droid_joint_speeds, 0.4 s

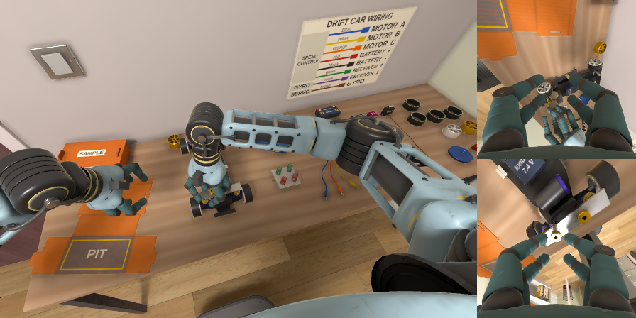R joints 64 25 -77 99 -104 91 20, 411 -28 139, -13 11 -99, -64 -77 0, 24, tips 19 -20 131, 19 20 131, -19 19 131, -19 -19 131. L joints 43 56 -51 132 -124 80 47, 437 134 203, 37 -27 -89, 87 -23 43, 36, tips 19 26 131, 19 -26 131, -19 -26 131, -19 26 131. Torso joints 764. Base. Head -17 53. Camera 125 -21 656, 58 -18 -80, -29 -96 0

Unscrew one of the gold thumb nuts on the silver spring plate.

[-0.17, 0.06, 0.14, 0.20, -0.41, -0.08, 2.14, 0.79, 0.000, 0.000, 0.000, 0.000, 0.000, 0.000, 0.000, 0.000, 0.000, 0.000, 0.000, 0.000, 0.00, 0.00, 0.00, 0.00, 0.00, 0.00, 0.00, 0.68, 0.000, 0.000, 0.000, 0.000, 0.000, 0.000, 0.000, 0.000, 0.000, 0.000, 0.000, 0.000, 0.000, 0.000, 0.000, 0.000, 0.00, 0.00]
